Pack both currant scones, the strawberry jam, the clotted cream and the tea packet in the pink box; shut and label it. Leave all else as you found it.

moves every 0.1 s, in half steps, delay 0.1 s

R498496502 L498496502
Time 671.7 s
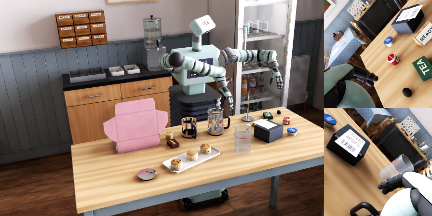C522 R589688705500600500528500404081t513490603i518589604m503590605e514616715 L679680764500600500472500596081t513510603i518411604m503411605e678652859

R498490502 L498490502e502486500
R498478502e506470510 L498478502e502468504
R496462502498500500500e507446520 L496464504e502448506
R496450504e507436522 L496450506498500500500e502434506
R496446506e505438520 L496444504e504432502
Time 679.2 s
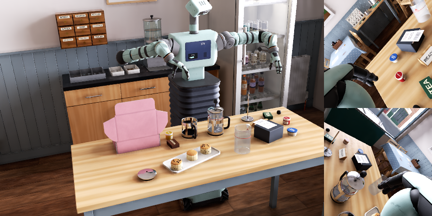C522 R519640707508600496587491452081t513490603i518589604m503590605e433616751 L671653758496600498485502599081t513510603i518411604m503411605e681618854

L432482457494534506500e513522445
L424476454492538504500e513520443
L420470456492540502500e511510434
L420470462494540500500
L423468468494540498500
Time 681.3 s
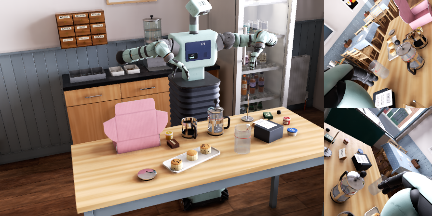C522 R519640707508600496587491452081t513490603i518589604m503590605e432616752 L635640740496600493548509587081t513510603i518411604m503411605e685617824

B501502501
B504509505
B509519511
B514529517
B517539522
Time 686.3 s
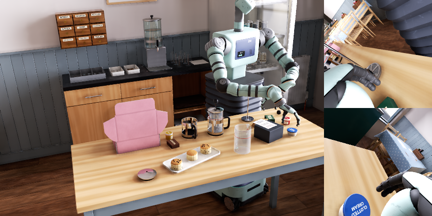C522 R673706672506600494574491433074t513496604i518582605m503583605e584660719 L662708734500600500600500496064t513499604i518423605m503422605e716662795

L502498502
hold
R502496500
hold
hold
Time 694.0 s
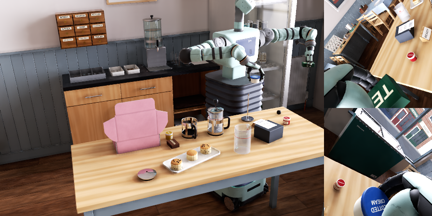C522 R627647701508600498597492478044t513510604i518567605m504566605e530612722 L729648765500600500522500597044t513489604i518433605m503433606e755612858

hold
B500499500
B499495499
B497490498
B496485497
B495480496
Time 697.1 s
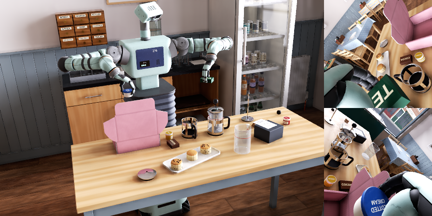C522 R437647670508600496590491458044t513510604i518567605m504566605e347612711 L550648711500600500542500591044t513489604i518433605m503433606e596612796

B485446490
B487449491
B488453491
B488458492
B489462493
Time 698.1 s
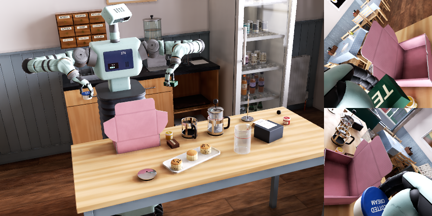C522 R387647669507600496588491453044t513510604i518567605m504566605e299612715 L502648703500600500547500588044t513489604i518433605m503433606e552613786

B497491498
hold
hold
hold
hold
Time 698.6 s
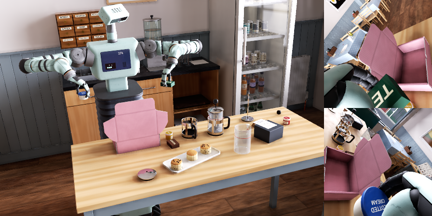C522 R385647669507600496588492452044t513510604i518567605m504566605e296612715 L500648703500600500548500588044t513489604i518433605m503433606e550613785

hold
hold
R524524501500504500500 L475524487500486500500
R554554501500508500500 L453554470500472500500
R570568497500512500500 L444570459500468500500
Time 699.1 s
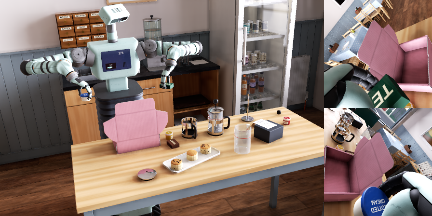C522 R390653669507600496586492450044t513510604i518567605m504566605e300619710 L495654700500600500538500592044t513489604i518433605m503433606e549618779

R574570498500512500500 L440572455500466500500
R574570500498512498500 L438572457498464500500
R572570501498512498500 L436572459498462500500
R572572503498512500500 L436572461498462500500e441582425
R574572501498512500500 L436572461498464498500
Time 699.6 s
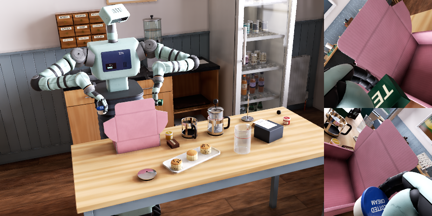C522 R410674668507600495580492440044t513510604i518567605m504566605e317640700 L478675687500600501505499600044t513489604i518433605m503433606e538638757

R574572500498512498500 L438572459498464498500
R572572499498512498500 L438572457498464500500
R568566501498512500500 L442568461498466500500
R558556503500510500500 L451556470498472500500
R534532504 L471532485498484500500t501492499i499506499m501503499
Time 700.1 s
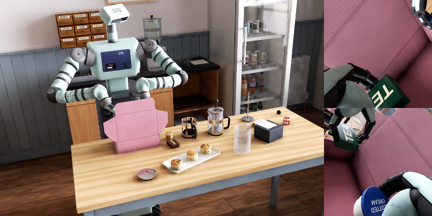C522 R429693667506600495573492432044t513510604i518567605m504566605e336657699 L463694676500600501474499597044t513489604i518433605m503433606e518654743

hold
L498498502498498500500
hold
hold
R500498500
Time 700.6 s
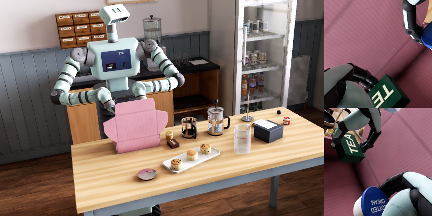C522 R430694668506600494572491432044t513510604i518567605m504566605e338658700 L462696676500600500471500596044t513489604i517434605m504433605e516655743

hold
L500496500
hold
hold
R500526502 L500526502
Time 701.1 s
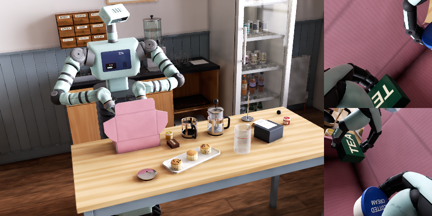C522 R430695667507600494572491432044t513510604i518567605m504566605e338658700 L462696675500600500471500596044t513489604i517434605m504433605e516655742

R502556502 L500556502
R502568502 L502570504
R502568502498502500500t500508500i500495500m500497500 L502568504
R500560502 L502560504e492514508
R500548502 L502548502
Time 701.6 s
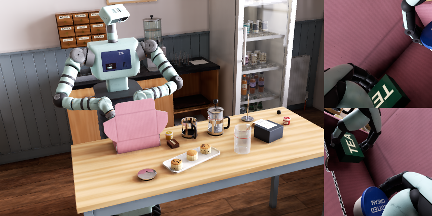C522 R431712667506600494572491431044t513510604i518567605m504566605e340666705 L462713676500600500471500596044t513489604i517434605m504433605e513661746

R500538502 L500538502
R500530502t500506500i500496500 L500530502t500493500i500504500m500502500
R500516502t500502500i500499500m500499500 L500516502t500498500i500501500m500501500
Rt500499500i500501500m500501500 Lt500501500i500499500m500499500
Rt500499500i500502500m500502500 Lt500501500i500499500m500499500
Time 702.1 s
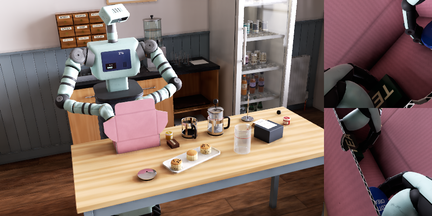C522 R431720667506600494572491431046t513508605i518568605m504566605e341668707 L462721676500600500471500596046t513491604i517433605m504432605e511663747

Rt500498500i500502500m500502500 Lt500502500i500498500m500498500
Rt500498500i500502500m500503500 Lt500502500i500498500m500497500
Rt500495500i500505500m500507500 Lt500505500i500494500m500494500
Rt500494500i500507500m500509500 Lt500505500i500494500m500494500
hold
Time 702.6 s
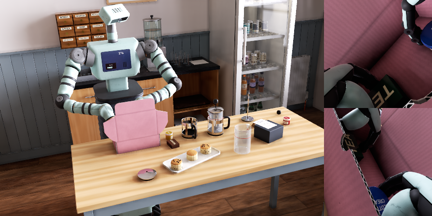C522 R431720667506600494572491431060t513503605i518575605m504575605e341668707 L462721676500600500471500596057t513496604i517426605m504426605e511663747

hold
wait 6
R500498500
hold
hold
hold
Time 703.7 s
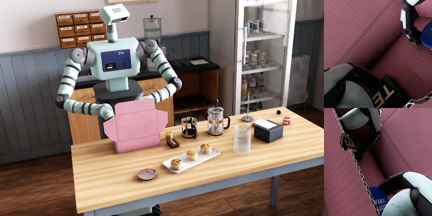C522 R431720667506600494572491431063t513501605i518577605m504577605e341668707 L462721676500600500471500596059t513497604i517425605m504425605e511663747

R500462504500498500500 L500466502
R500424504 L500432502
R498406504 L500414502e519472487
R492398502 L502410504500502500500t500502500i500498500m499498500e523466485
R474400503502496500500 L512408511500508500500t500506500i500493500m499494500e532464496
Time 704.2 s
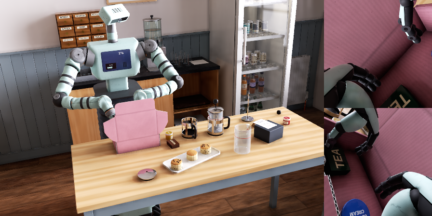C522 R430701667507600493572491432063t513501605i518577605m504577605e338662702 L462704676500600500472500596060t513497604i517425605m504424605e515658745

R454404504502492500500 L525410519498516500500m500494500e548458508
R438410505500488500500 L539416530498524500500
R430418507500488502500 L548424540498528500500
R426418506500488502500 L554426543498532502500
R426418504502488500500 L556428543498532502500
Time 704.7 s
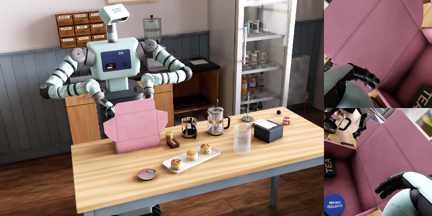C522 R414677668507600494579491439063t513501605i518577605m504577605e320644700 L473682684499600497495503600072t513503604i517418605m504419605e533644753

R424418504502488500500 L556428543496532500500
R424418504500488500500 L554428543496532500500
R424418502500486500500 L554426541498532500500
R426420502502488500500 L556426541498532502500
R432426503502490500500 L556426541498534502500
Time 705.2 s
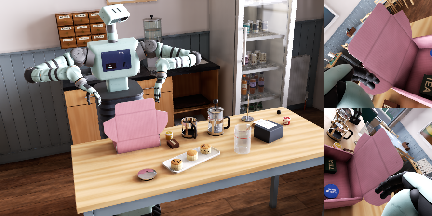C522 R393655669508600495586491449063t513501605i518577605m504577605e301620709 L488662695498600494525506597072t513503604i517418605m504419605e547624773

R442434503500490500500 L556428541498532500500
R466460502 L550432536498528500500
R488486499 L543442530498524502500
L527466515498516502500
R500498500 L510488504
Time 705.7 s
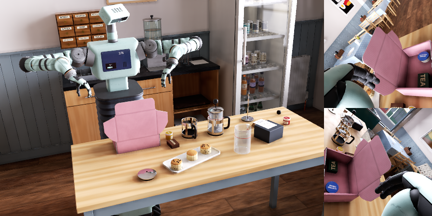C522 R385646669508600495588491453063t513501605i518577605m504577605e296611715 L500647704496600492548509587072t513503604i517418605m504419605e550607790

hold
hold
hold
hold
R498498504 L500496504
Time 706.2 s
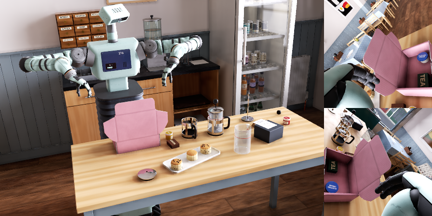C522 R385646669508600496588491453063t513501605i518577605m504577605e296611715 L500647704496600493548509587072t513503604i517418605m504419605e549607791

L500496504
R498498502
hold
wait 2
B501501494
B501503484
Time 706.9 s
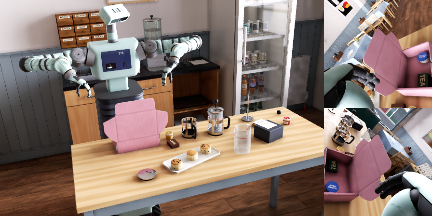C522 R384647670508600496587491452063t513501605i518577605m504577605e296610716 L500646703496600493548509587072t513503604i517418605m504419605e550606790

B502506473
B504508462
B505510453
B505512445
B506514437
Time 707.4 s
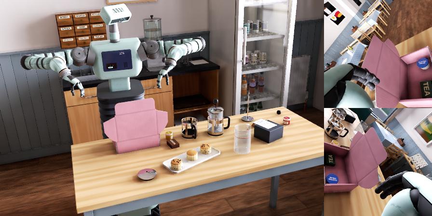C522 R372647675507600494579491439063t513501605i518577605m504577605e292611735 L491647690494600493561509578072t513503604i517418605m504419605e554607768

B507515430
B508515426
B508515425
B508516424
B508516424
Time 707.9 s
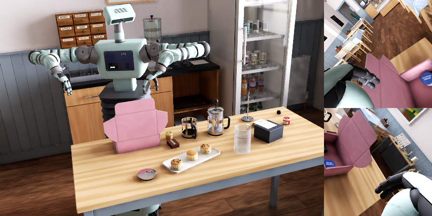C522 R353647688505600493559491419063t513501605i518577605m504577605e293611768 L472647670493600495581509558072t513503604i517418605m504419605e554607727

B507515427
B507514431
B506513437
B505512445
B505510453
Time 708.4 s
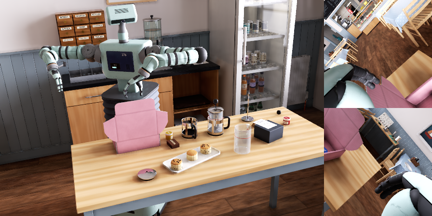C522 R339647706503600492535491407063t513501605i518577605m504577605e302610798 L448647656492600497594509534072t513503604i517418605m504419605e544606691

B504508462
B502506473
B501503484
hold
hold
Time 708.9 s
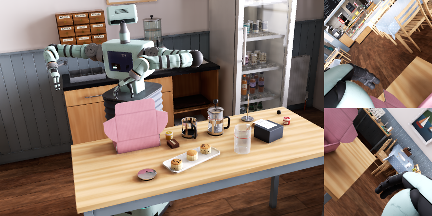C522 R336647712502600491528491404063t513501605i518577605m504577605e307610808 L441647654492600498596509527072t513503604i517418605m504419605e538606680

hold
hold
hold
L532476494500494500500
L565456487498488498500
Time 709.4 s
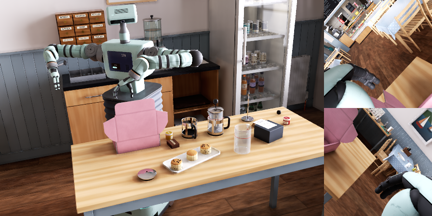C522 R336647712502600492528491404063t513501605i518577605m504577605e307610807 L444645653492600498595509529072t513503604i517418605m504419605e540603682

L585456482496482498500
L593466472496476498500
L594482458496470496500
L591498448496468494500
L589512442496468494500
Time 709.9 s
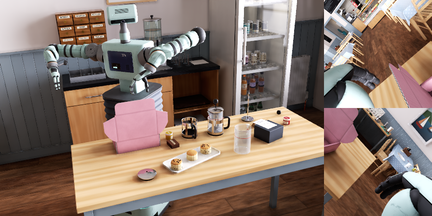C522 R336647712502600491528491404063t513501605i518577605m504577605e307611807 L468638643496600493586507551072t513503604i517418605m504419605e544578703

L589518440496468496500
L587524440494466494500
L583530442494464494500
L577542444494464494500
L569556445494466494500
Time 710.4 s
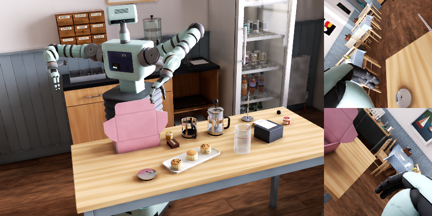C522 R336647712502600491528491404063t513501605i518577605m504577605e307611807 L492647626503599489565507575072t513503604i517418605m504419605e543575704

L557568447494472496500
L547578446496478496500
L536586450496482498500
L528592455496482498500
L520596461496484498500
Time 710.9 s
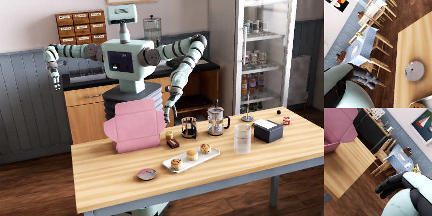C522 R336647712502600491528491404063t513501605i518577605m504577605e307611807 L504669612509599487548507587072t513503604i517418605m504419605e546595694

L512598463496484498500
L508600462496484498500
L508600462496484496500e481606473
L506590466496486496500
L503576472498488498500
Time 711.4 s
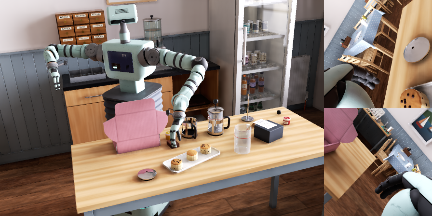C522 R336647712502600491528491404063t513501605i518577605m504577605e307610807 L508696601513598487536508593072t513503604i517418605m504418605e544623687

L501546486
L496514498498498500500
hold
hold
hold
